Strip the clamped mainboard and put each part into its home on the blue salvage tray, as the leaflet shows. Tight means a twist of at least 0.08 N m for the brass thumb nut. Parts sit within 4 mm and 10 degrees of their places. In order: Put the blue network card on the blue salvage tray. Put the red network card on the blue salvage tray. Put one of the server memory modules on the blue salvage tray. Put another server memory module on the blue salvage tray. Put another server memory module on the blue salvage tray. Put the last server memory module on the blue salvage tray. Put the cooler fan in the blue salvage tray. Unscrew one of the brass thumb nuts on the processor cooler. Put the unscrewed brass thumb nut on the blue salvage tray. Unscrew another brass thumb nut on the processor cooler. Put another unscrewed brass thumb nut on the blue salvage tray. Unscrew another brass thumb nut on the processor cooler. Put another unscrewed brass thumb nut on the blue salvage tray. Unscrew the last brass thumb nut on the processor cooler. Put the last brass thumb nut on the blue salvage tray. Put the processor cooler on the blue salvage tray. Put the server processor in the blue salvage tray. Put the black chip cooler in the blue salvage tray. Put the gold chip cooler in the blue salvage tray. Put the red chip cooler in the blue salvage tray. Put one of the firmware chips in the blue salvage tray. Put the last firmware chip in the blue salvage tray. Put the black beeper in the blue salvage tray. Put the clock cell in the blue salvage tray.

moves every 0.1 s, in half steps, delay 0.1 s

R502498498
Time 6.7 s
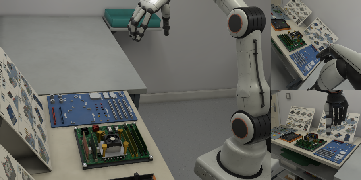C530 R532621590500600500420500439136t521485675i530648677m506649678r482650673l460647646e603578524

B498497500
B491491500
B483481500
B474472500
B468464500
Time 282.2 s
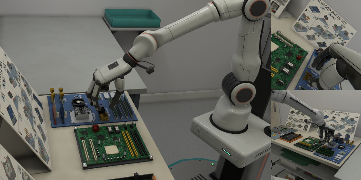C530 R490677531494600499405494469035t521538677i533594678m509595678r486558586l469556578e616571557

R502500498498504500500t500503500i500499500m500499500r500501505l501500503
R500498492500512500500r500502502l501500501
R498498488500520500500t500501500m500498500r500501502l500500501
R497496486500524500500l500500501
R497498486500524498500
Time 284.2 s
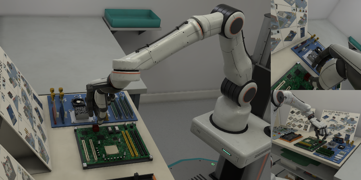C530 R484677510499600502456498590032t521540677i533593678m509593678r486557594l470555585e587583533

R500514492
hold
hold
hold
R500510502
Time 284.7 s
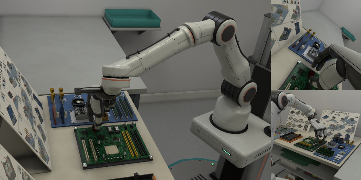C530 R483680507501600500470500595032t521540677i533593678m509593678r486557594l470555585e582588530

R501520504
R501522504
R502516502
R502508502
hold
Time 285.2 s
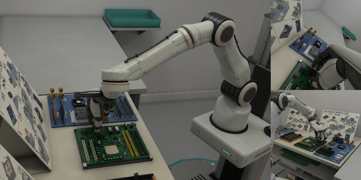C530 R483684508501600500470500595032t521540677i533593678m509593678r486557594l470555585e581588529

hold
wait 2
Rt500506500i500495500m500494500
hold
Rt500506500i500495500m500494500
Rt500506500i500495500m500494500
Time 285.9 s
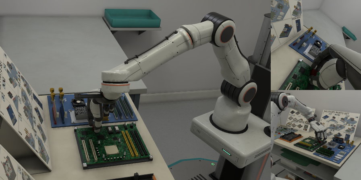C530 R483685508501600500470500595022t522545677i533589678m509587678r486557594l470555585e581588529

Rt500501500i500495500m500499500
Rt500500499i500495500
Rt500509498i500497499m500495498r500500499
Rt502522494i499492497m500489496r500501496l501501497
Rt502527492i498490496m499487495r500500496l501501496
